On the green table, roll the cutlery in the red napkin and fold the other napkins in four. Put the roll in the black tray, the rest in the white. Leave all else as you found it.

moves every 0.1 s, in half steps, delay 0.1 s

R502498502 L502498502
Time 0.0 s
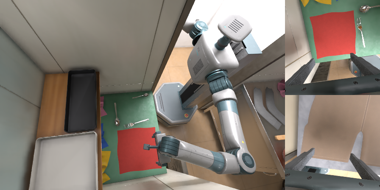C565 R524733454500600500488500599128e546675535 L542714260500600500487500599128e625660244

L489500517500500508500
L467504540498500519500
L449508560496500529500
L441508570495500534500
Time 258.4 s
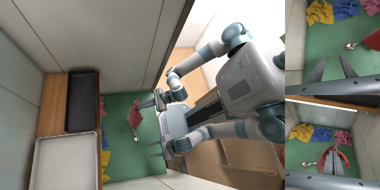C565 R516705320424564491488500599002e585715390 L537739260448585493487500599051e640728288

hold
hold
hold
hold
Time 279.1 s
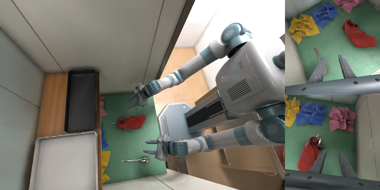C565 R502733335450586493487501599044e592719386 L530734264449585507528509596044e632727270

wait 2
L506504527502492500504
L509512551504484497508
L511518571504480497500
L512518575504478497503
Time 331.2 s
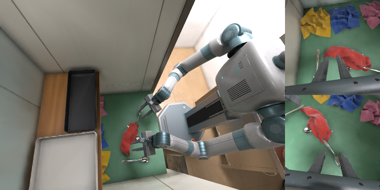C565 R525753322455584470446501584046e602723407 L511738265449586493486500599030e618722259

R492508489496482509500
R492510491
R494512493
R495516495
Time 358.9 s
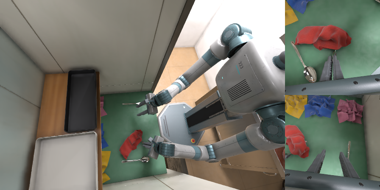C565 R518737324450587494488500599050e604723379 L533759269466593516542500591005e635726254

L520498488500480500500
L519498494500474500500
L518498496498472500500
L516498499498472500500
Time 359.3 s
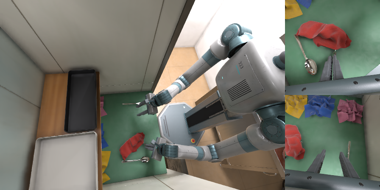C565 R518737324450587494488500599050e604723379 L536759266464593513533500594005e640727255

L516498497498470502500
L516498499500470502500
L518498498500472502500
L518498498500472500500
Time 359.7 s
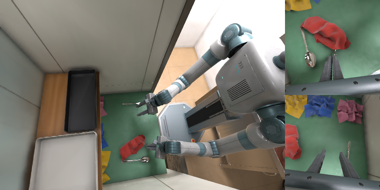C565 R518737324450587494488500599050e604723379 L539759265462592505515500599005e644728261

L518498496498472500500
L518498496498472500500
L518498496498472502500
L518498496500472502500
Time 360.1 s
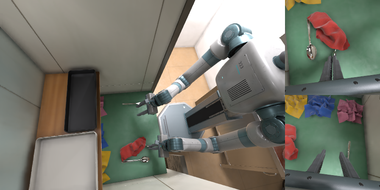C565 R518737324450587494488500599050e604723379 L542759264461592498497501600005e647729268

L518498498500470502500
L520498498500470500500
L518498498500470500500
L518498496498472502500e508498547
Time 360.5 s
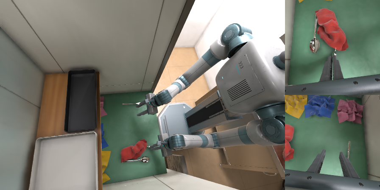C565 R518737324450587494488500599050e604723379 L545759264462592491479500598005e650729275

L518498496498472502500
L518498498498472502500
L518500498500474500500
L512502499500482500500
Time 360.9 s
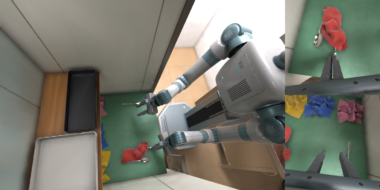C565 R518737324450587494488500599050e604723379 L548759263463591484462500592005e652729283

L508504498
L506504499
hold
hold
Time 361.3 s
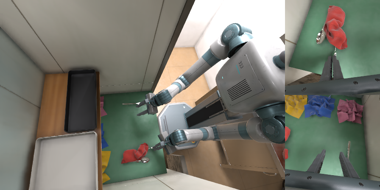C565 R518737324450587494488500599050e604723379 L549759263464591481455500589005e652729287

hold
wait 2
R494500473500494500500
R488502443500490500500
R483504422500486498500
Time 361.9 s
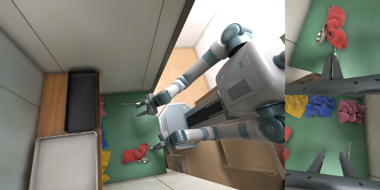C565 R517738322451587493486500599050e603722378 L550759263464591481454500589005e652729287

R483504420500486498503
R483504420500486498500e460476467
R483504422500486500500e447472483
R483504422500486500500e447470481
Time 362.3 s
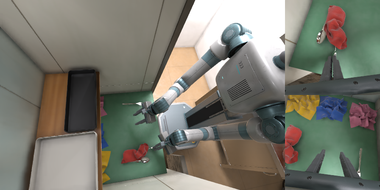C565 R514739307452587490478499597053e598719371 L550759263464591482455500589005e652729287

R482504422500486498500
R483504420500486498500e462470463
R483504420500486498500e451466472
R486504423500486498500e453464473
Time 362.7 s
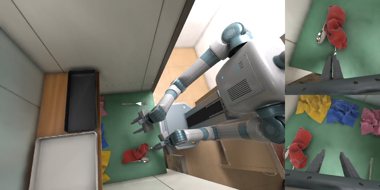C565 R510740293454588486469499595053e589713365 L550759263464591482454500589005e652729287

R485506428498486498500e462464467 L502504502
R489508431500486498500e467466468
R492510434500488498500e464464473
R495510438500490498500e466464473
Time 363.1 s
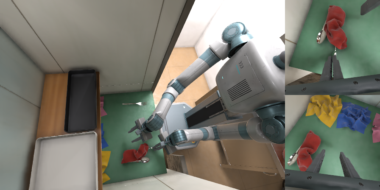C565 R507742279457588483461499592053e582707360 L550759263464591481454500589005e652729287

R494512442500490498500e468464472
R496512444500490498500e468462472
R496514444500490498500e464458475
R497514447500490498500e466456474
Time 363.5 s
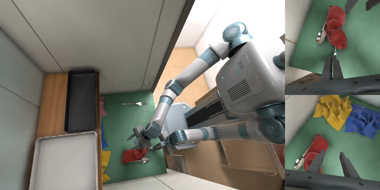C565 R506745268459589481456499590053e576700354 L550759263464591481454500589005e652729287

R496516454500490498500e476462472
R499518465e484472475
R497522478500496498500e490480482
R498524488e489484488
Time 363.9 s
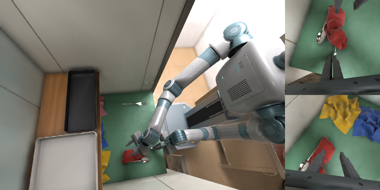C565 R505748260461590479452499588053e571693350 L550759263464591481454500589005e652729287

R496524493e490486492
R497526495e491488496
R497524496e493490495
R497524496e492488493
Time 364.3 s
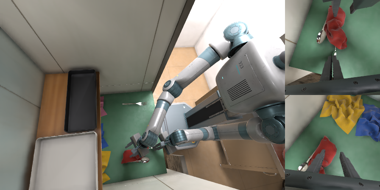C565 R504753258462590479451500587053e570691348 L550759263464591481454500589005e652729287

R497526496e494488493
R497526496e494488491
R497524496e496488491
R498516500e496492493
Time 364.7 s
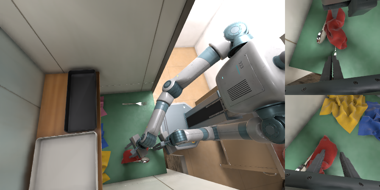C565 R504758257462590479451500587053e569689347 L550759263464591481454500589005e652729287

R498506502
hold
hold
hold
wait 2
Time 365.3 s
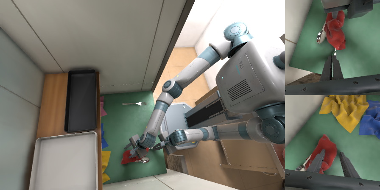C565 R503760257462590479451500587053e568688346 L550759263464591481454500589005e652729287

hold
hold
R500498502500500500487
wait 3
R503498504500500500486
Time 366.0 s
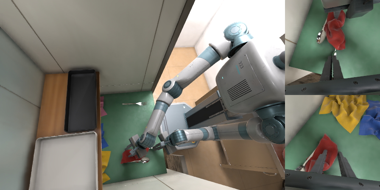C565 R503760257462590479451500587040e568688346 L550759263464591481454500589005e652729287

hold
hold
hold
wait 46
R500496502500500500490
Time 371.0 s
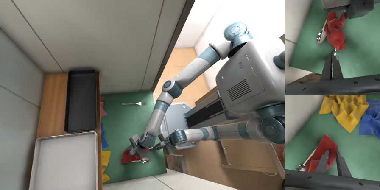C565 R503760257462590479451500587026e568688346 L550759263464591481454500589005e652729287

R500496502500500500490
R500498502500500500495
hold
R502498502
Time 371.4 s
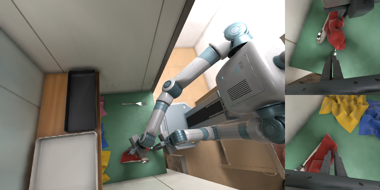C565 R503760257462590479451500587012e568688346 L550759263464591481454500589005e652729287

hold
R502498502500500500494
R500498502500500500494
hold
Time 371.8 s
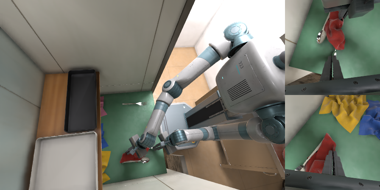C565 R503760257462590479451500587004e568688346 L550759263464591481454500589005e652729287

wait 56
R500496502498502502500
R498492502
R496488503499504504500
R495486503497504505500
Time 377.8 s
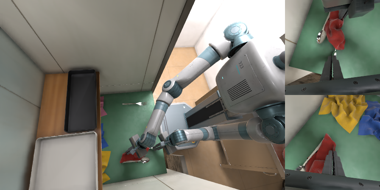C565 R503759257461590479452500588004e568688347 L550759263464591481454500589005e652729287

R493484504497504505500
R493486506499504504500
R493484504499504504500
R495484503499504504500
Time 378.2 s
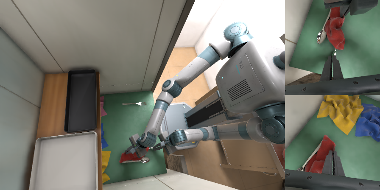C565 R501757258458588479454499589004e568689348 L550759263464591481454500589005e652729287

R495484503497504505500
R495484503496504503500
R495486503496504503500
R493486504499504504500
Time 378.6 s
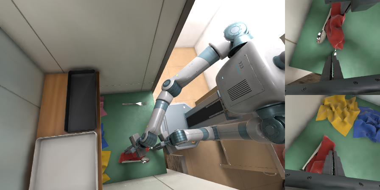C565 R500754258455587478457500590004e568689349 L550759263464591481454500589005e652729287

R493486504499506504500
R493484504499506504500
R495484503497504505500
R495486505497504505500
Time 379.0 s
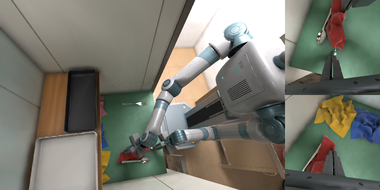C565 R499752258453586479459500591004e567689349 L550759263464591481454500589005e652729287

R493486506499504504500
R493486506499504504500
R493484504499504504500
R495486503496504503500
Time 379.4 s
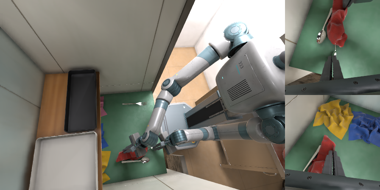C565 R497750259450584479462500592004e567689350 L550759263464591481454500589005e652729287

R493484504497504505500
R493486506
R495486505
R495486503500502500500
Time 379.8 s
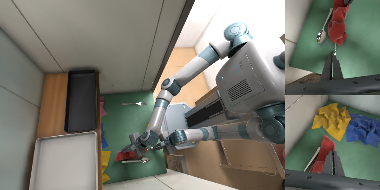C565 R496748259447583479464500593004e567690350 L550759263464591481454500589005e652729287

R495486503
R495488503
R493488506
R493488506
